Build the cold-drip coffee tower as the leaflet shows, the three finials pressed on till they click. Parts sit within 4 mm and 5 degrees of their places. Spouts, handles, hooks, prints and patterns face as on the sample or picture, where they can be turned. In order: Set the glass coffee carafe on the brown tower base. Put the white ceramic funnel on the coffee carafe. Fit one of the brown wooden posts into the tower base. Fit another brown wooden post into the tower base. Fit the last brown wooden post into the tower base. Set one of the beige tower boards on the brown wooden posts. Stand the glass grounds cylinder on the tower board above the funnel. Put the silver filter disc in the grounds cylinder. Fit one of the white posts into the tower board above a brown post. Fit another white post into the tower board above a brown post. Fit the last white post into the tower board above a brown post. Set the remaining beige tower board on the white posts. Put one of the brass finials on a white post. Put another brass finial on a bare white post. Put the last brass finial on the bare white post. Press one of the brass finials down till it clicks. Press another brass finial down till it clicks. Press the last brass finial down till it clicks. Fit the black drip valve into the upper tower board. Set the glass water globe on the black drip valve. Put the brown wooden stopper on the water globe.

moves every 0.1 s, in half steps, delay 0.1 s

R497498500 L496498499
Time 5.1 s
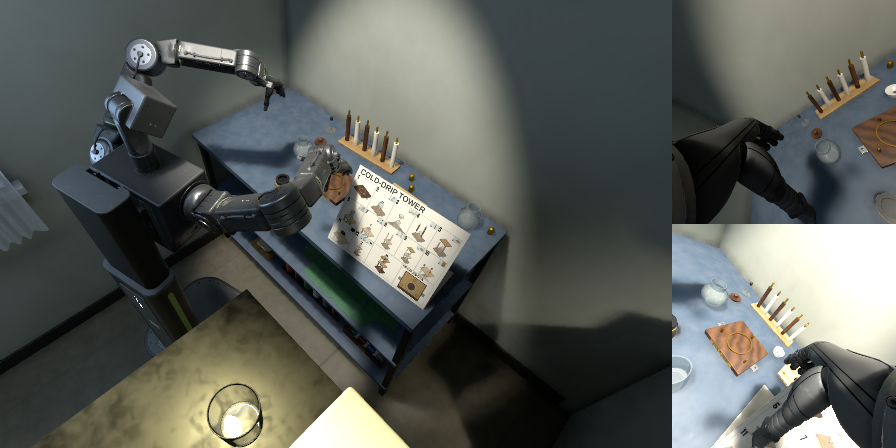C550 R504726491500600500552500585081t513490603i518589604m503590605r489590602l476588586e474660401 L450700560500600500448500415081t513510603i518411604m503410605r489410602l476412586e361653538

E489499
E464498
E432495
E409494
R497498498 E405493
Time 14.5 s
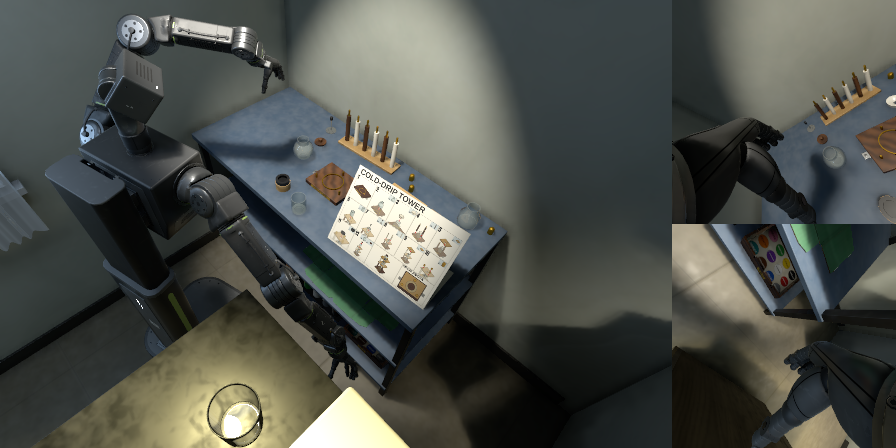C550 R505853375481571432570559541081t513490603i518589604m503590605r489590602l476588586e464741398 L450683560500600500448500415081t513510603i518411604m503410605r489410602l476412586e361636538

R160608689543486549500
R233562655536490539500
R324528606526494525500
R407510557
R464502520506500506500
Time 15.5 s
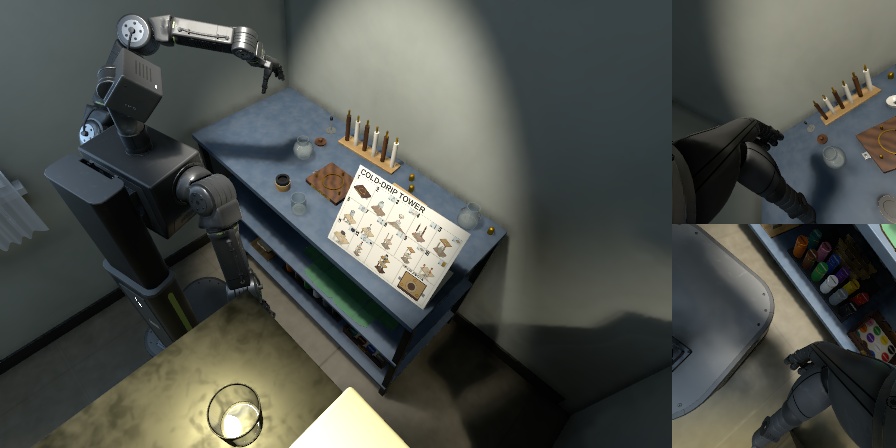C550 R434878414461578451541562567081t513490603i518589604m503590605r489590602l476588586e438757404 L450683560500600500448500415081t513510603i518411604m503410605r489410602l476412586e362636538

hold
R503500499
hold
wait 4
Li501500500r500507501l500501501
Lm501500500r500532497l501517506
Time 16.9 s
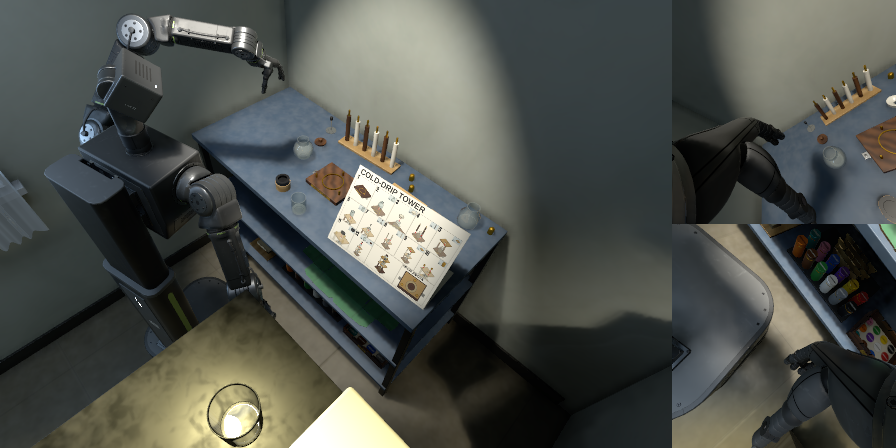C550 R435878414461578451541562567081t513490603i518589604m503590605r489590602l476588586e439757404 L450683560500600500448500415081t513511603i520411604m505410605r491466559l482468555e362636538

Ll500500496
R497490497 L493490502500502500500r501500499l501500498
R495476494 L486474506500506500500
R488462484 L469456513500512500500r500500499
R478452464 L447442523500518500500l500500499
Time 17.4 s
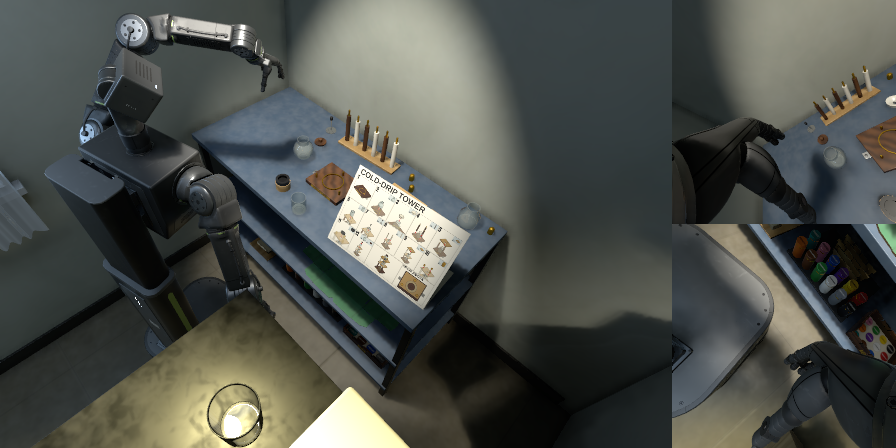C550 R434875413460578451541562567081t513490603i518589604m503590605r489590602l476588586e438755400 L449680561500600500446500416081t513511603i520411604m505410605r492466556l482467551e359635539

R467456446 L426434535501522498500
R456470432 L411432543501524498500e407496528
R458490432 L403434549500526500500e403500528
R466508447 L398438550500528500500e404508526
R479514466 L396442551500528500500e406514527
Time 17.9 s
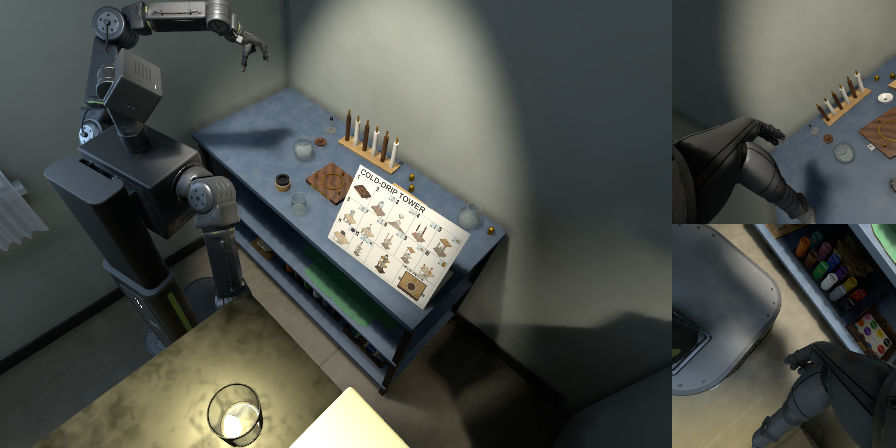C550 R428870402461578451541562567081t513490603i518589604m503590605r489590602l476588586e435749390 L434668569500600500433500425081t513511603i520411604m505410605r491466555l482467550e345635544

R489512482 L393448554500528500500e409520524
L390454556500528500500e412518514
L390462556500528500500e416516507
R500500500 L393478552500526500500e420522508
L398498550499524502500e427532513
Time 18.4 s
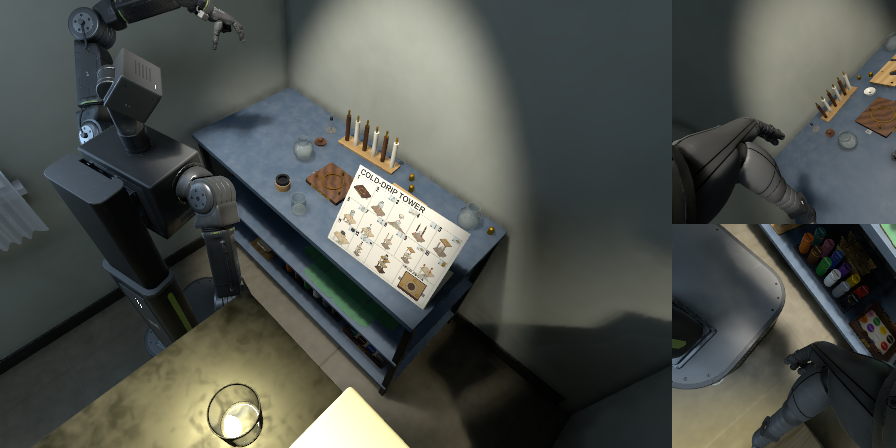C550 R426872399461578451541562567081t513490603i518589604m503590605r489590602l476588586e434750391 L412658580501600500420501440081t513511603i520411604m505410605r491466555l482467550e325638548

L418518541499522502500
L445534527499518502500
L471534512500512500500
L489522503
hold
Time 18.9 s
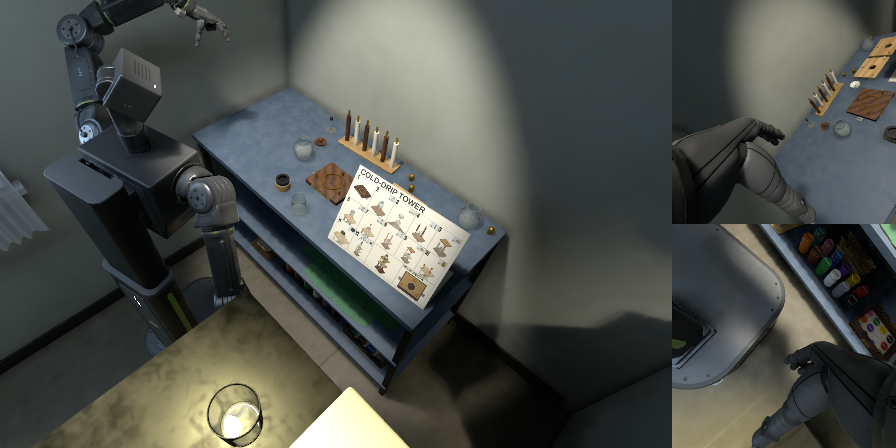C550 R426872399461578451541562567081t513490603i518589604m503590605r489590602l476588586e434750391 L399663587501600500412500452081t513511603i520411604m505410605r491466555l482467550e313645551

hold
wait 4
R500502500 L497498497
hold
hold
L499498497
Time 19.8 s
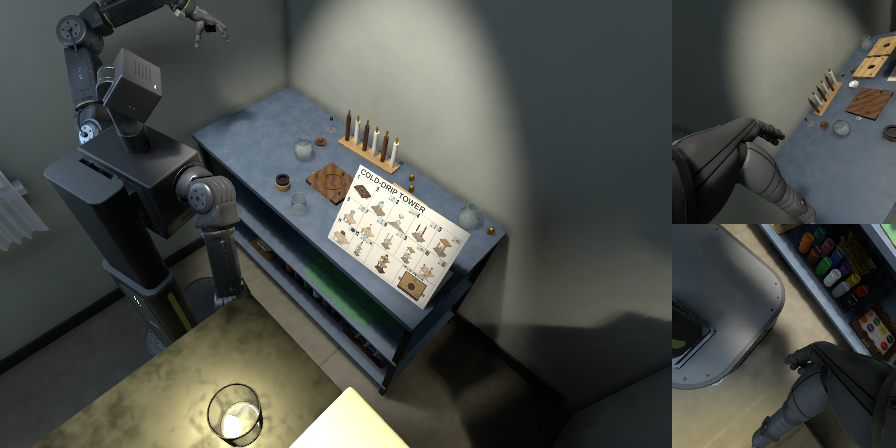C550 R426872399461578451541562567081t513490603i518589604m503590605r489590602l476588586e434750391 L398663587500600500412500452081t513511603i520411604m505410605r491466555l482467550e312646551

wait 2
B500499498
B501497491
B503494480
R500500500 B504491469
B505487459
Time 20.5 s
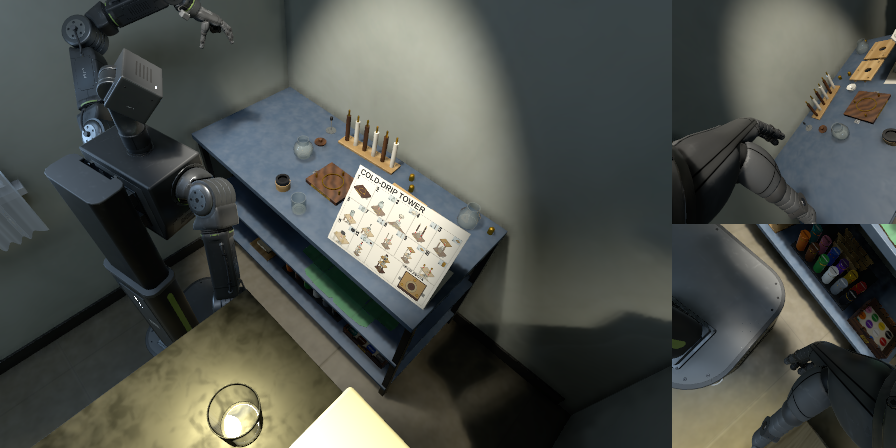C550 R425872396459578453544562565081t513490603i518589604m503590605r489590602l476588586e433750389 L405663585501600500411500455081t513511603i520411604m505410605r491466555l482467550e316646552

B506484449
B507481441
B508479434
B509477428
B509476423
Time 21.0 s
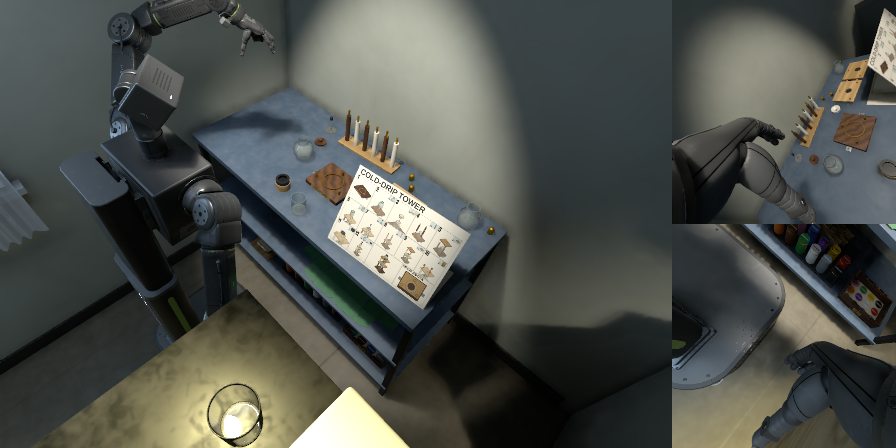C550 R423872382449578464558562553081t513490603i518589604m503590605r489590602l476588586e428750372 L447663570500600499403500477081t513511603i520411604m505410605r491466555l482467550e355646559

B509475420
B509474418
B509474418
B509475419
B509475421
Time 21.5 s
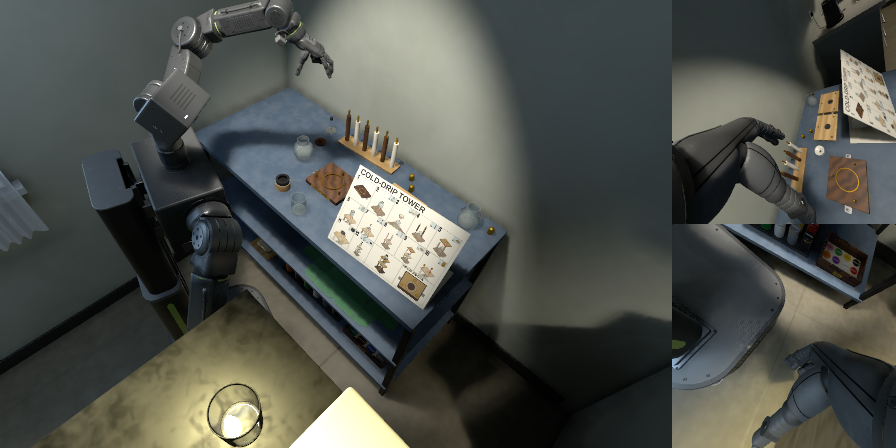C550 R416872366441578479570562536081t513490603i518589604m503590605r489590602l476588586e420750357 L490663541500600499400500504081t513511603i520411604m505410605r491466555l482467550e393645556

B509476425
B508478431
B507481437
B506483445
B506486453
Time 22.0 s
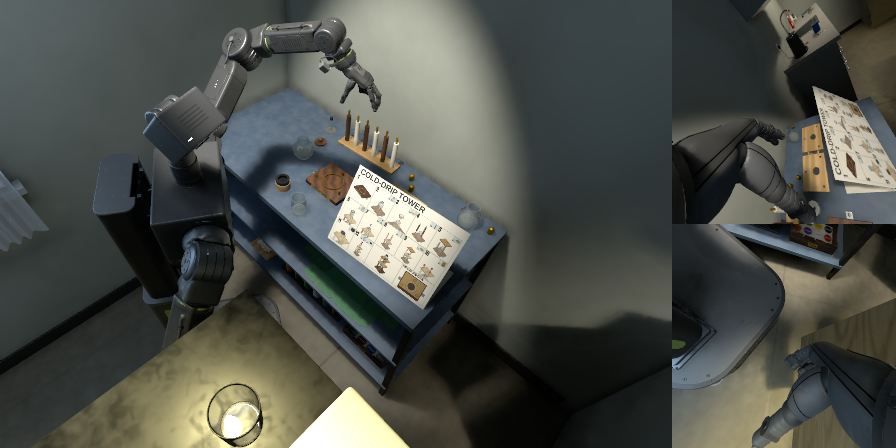C550 R405872354438578495576562517081t513490603i518589604m503590605r489590602l476588586e406750343 L521663504500600500404500530081t513511603i520411604m505410605r491466555l482467550e433645542

B505488463
B504492473
B502495485
B501498493
B501501493
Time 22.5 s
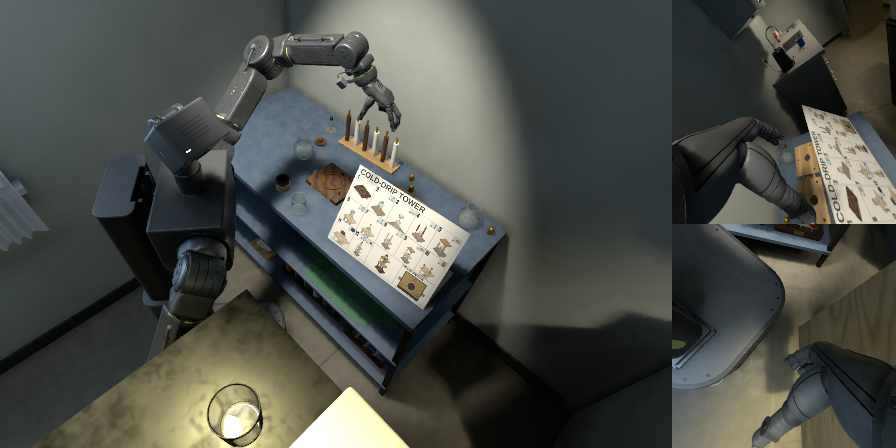C550 R400872349437578501578562509081t513490603i518589604m503590605r489590602l476588586e399750338 L531663486500600500408500539081t513511603i520411604m505410605r491466555l482467550e450645533

B502503484
B504504472
B507505462
B509506452
B510507444
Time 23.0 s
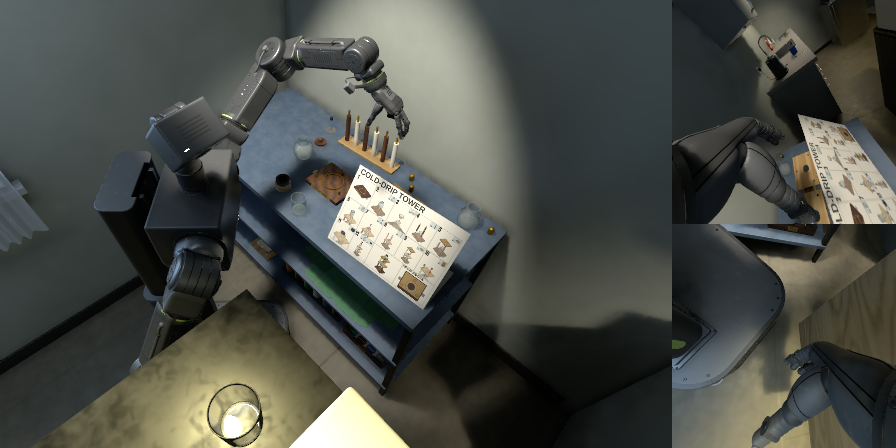C550 R395872352438578507578562502081t513490603i518589604m503590605r489590602l476588586e394750341 L538663477500600499412500548081t513511603i520411604m505410605r491466555l482467550e459646530

B511508436
B512509430
B513509424
B514510421
B514510418
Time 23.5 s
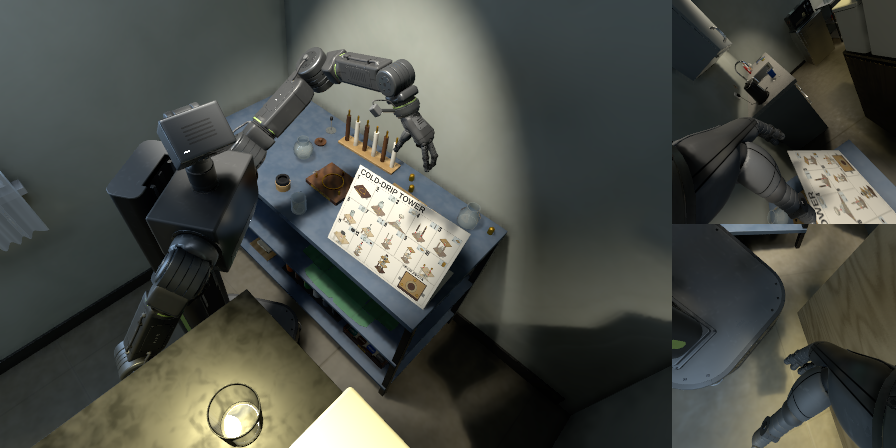C550 R383872361442578522576562482081t513490603i518589604m503590605r489590602l476588586e380750350 L553663447500600499427500568081t513511603i520411604m505410605r491466555l482467550e488646519

B514510417
B514510418
B514510421
B513510424
B512509428
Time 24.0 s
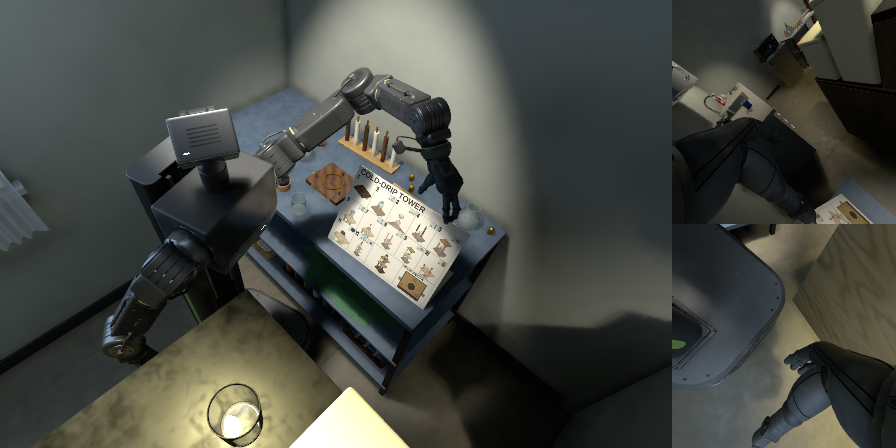C550 R372872377452578540566562459081t513490603i518589604m503590605r489590602l476588586e364750369 L560663404500600500452500588081t513511603i520411604m505410605r491466555l482467550e524646490

B511508435
B510507442
B509507451
B507505460
B505504470
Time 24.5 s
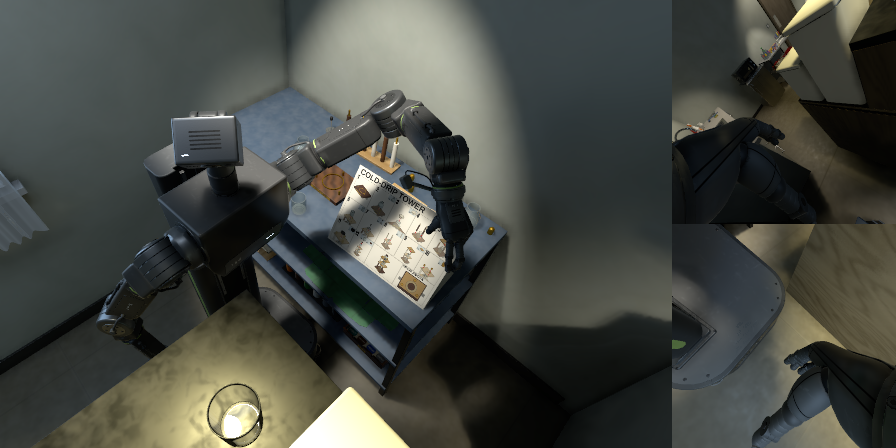C550 R368872388461578549557562446081t513490603i518589604m503590605r489590602l476588586e358750382 L557663376499600500471500596081t513511603i520411604m505410605r491466555l482467550e540645468

B503502481
B501501492
hold
hold
hold
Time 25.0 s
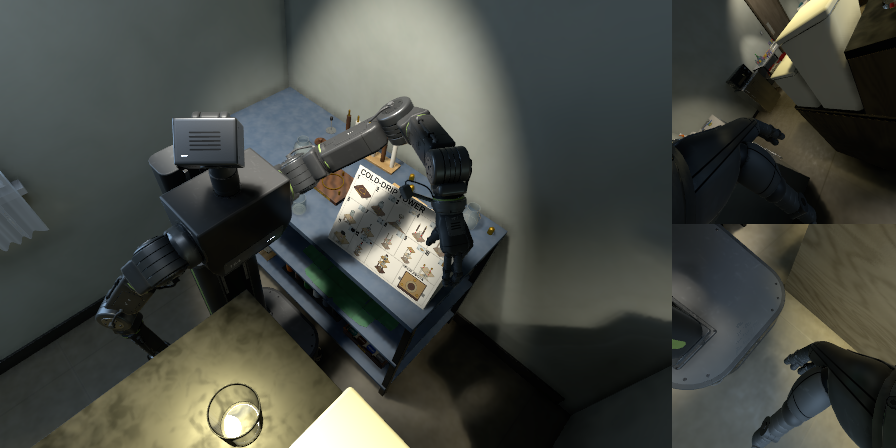C550 R367872390462578550555562444081t513490603i518589604m503590605r489590602l476588586e357750385 L556663372500600500474500597081t513511603i520411604m505410605r491466555l482467550e542646464

hold
hold
E509500
E528499
E553498
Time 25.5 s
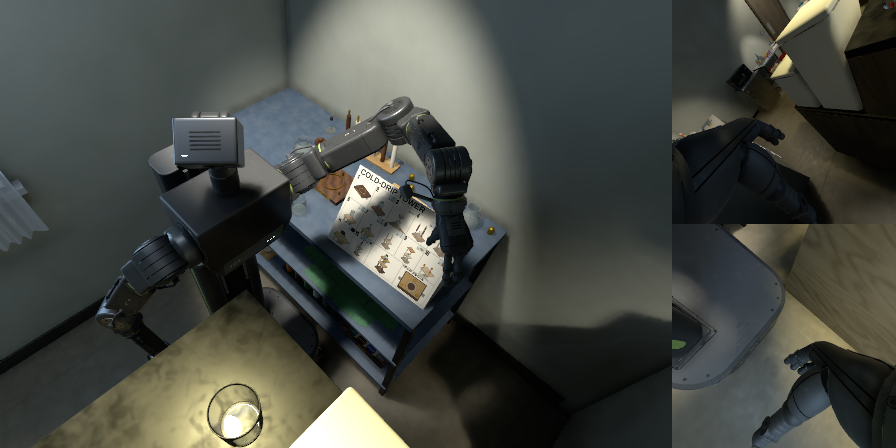C550 R367872390462578550555562444081t513490603i518589604m503590605r489590602l476588586e357750385 L556663372500600500474500597081t513511603i520411604m505410605r491466555l482467550e541646464

E581497
E607497
E631496
E650496
E665495
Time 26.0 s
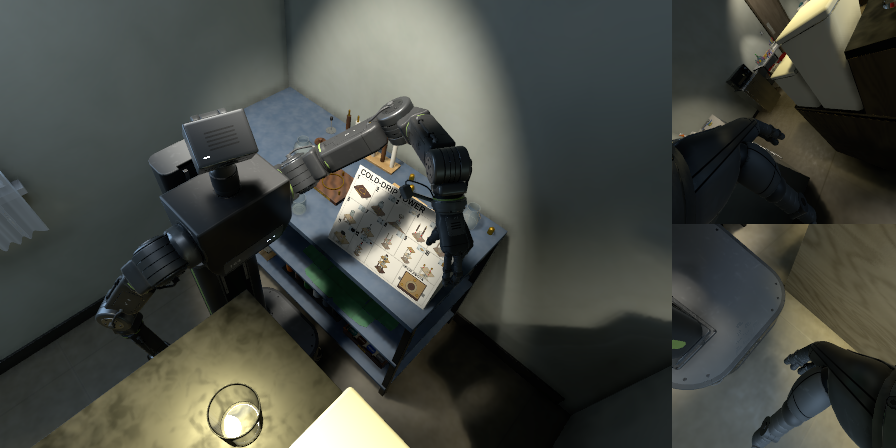C550 R367872390462578550555562444081t513490603i518589604m503590605r489590602l476588586e357750385 L556663372500600500474500597081t513511603i520411604m505410605r491466555l482467550e541646464

E675495
E679494
E678494
E671495
E659495
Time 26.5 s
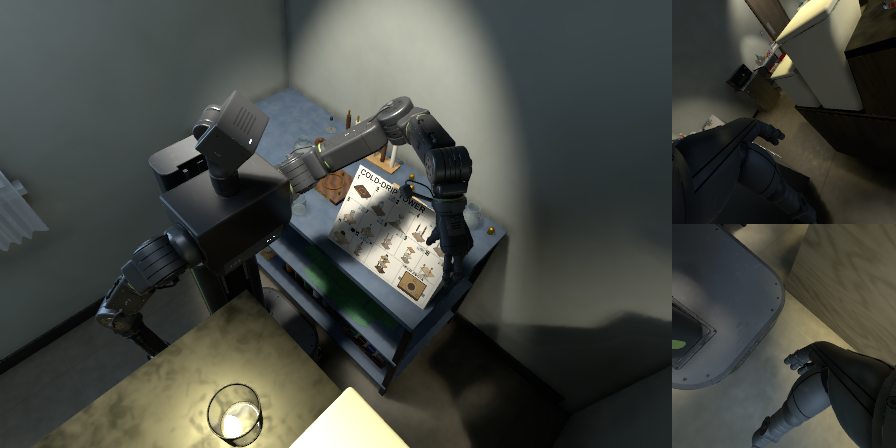C550 R367872390462578550555562444081t513490603i518589604m503590605r489590602l476588586e357750385 L556663372500600500474500597081t513511603i520411604m505410605r491466555l482467550e542646464

E642496
E621496
E596497
E567498
E539499
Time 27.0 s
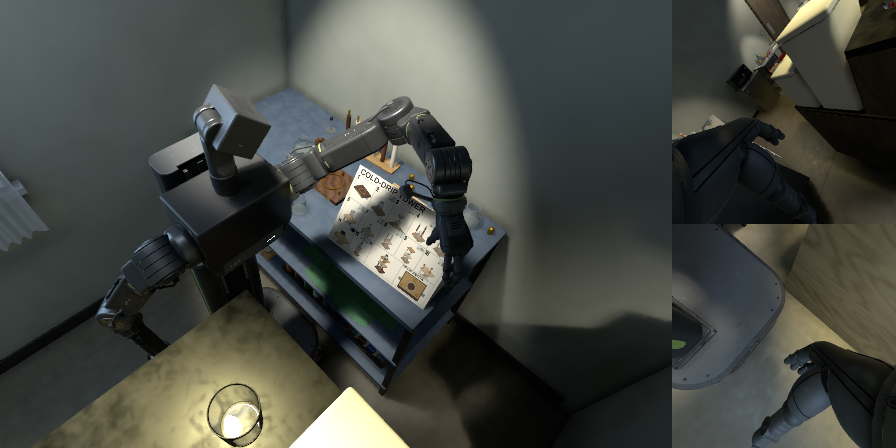C550 R367872390462578550555562444081t513490603i518589604m503590605r489590602l476588586e357750385 L556663372500600500474500597081t513511603i520411604m505410605r491466555l482467550e542646464

hold
hold
hold
hold
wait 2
L500518506500496500500t500497501i500506501m500503500
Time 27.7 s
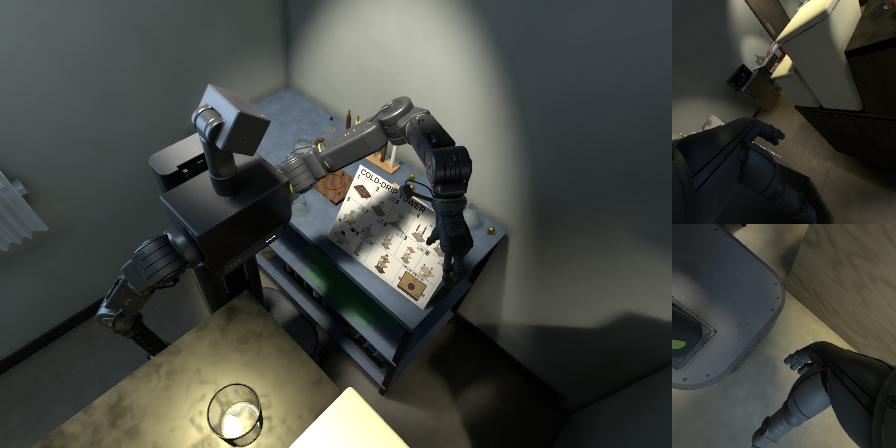C550 R367872390462578550555562444081t513490603i518589604m503590605r489590602l476588586e357750385 L556663372500600500474500597081t513511603i520411604m505410605r491466555l482467550e542646464

L505538512500494500500t500491501i500508501m500509500
L517562533500488500500t500489501m500511500
L530574555500484500500t500494500i500505500m500505500
L544574578500480500500t500496500i500504500m500504500e512546579
L552568593500480500500t500493501i500505501m500504500e508552586
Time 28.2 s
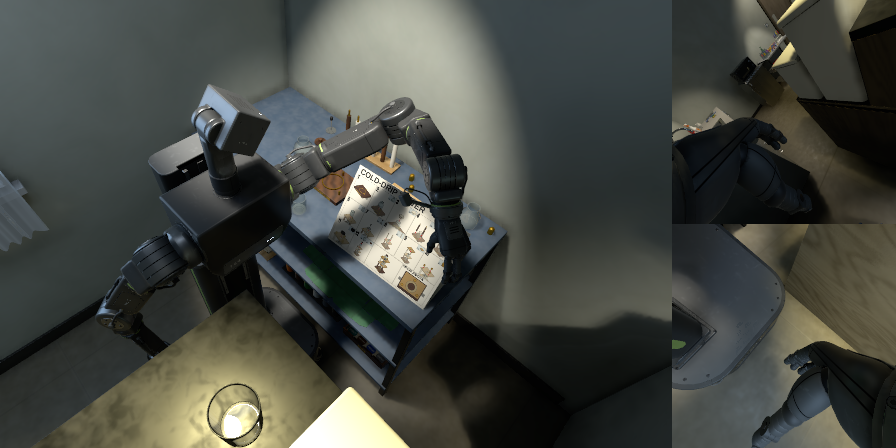C550 R367872390462578550555562444081t513490603i518589604m503590605r489590602l476588586e357750385 L560675379500600500466500594067t513500604i520421605m505420605r491466555l482467550e544652473

L559558601500480500500t500499500i500501500m500502500e501552588
L562552606500480500500
L563546607500478500500
L563544610503478500500t500501500
L563540610503478500500
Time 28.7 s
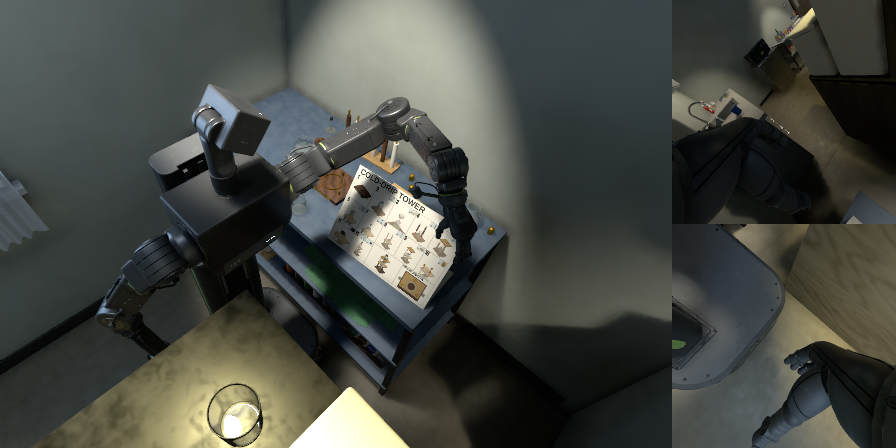C550 R367872390462578550555562444081t513490603i518589604m503590605r489590602l476588586e357750385 L573686401500600499452501588064t513499604i520422605m505422605r491466555l482467550e544664491

L565536611503478500500
L566534610500478500500
L568534611501478498500
L567534613501478498500
L565534611501478498500
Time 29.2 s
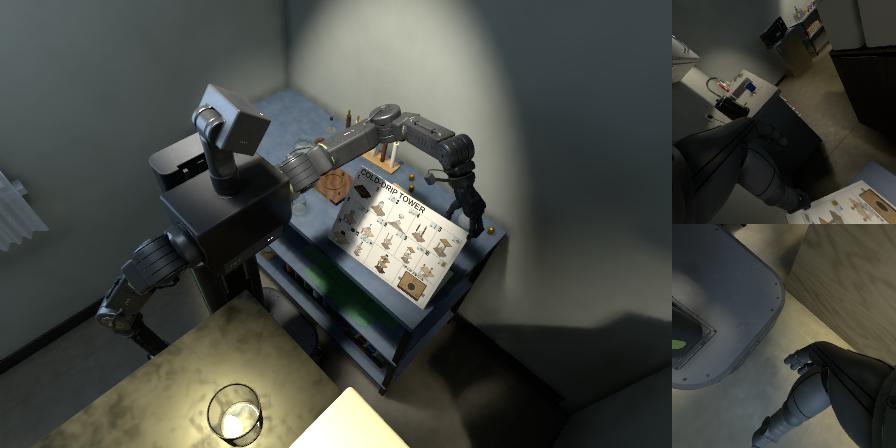C550 R367872391462578550555562444081t513490603i518589604m503590605r489590602l476588586e357750385 L587694424500600499439501579064t513499605i520422605m505422605r491466555l482467550e540679503

L565534611503478500500
L566534610503480500500
L566536610503480500500
L566536610501478498500
L566538610501478498500
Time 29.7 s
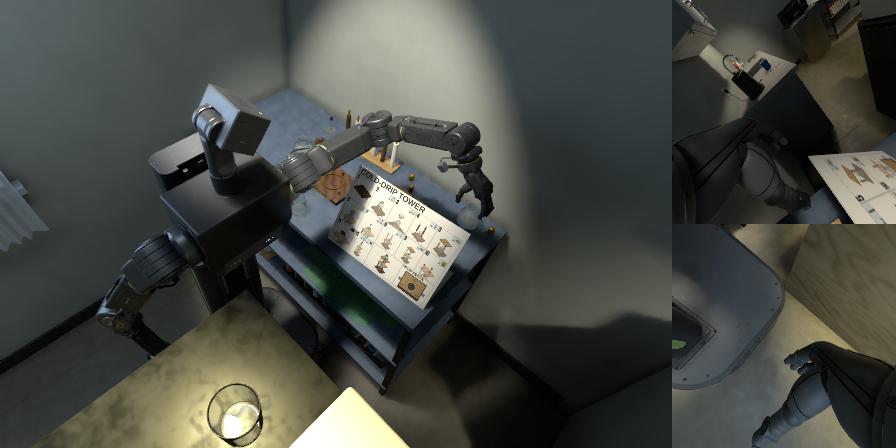C550 R367872391462578550555562444081t513490603i518589604m503590605r489590602l476588586e357750385 L600701445499600499429500570064t513499605i520422605m505422605r491466555l482467550e537687509

L565540609501478498500
L566544607501478498500
L565548606501478498500
L563554605501478498500e495514503
L563558602501478498500e498514499
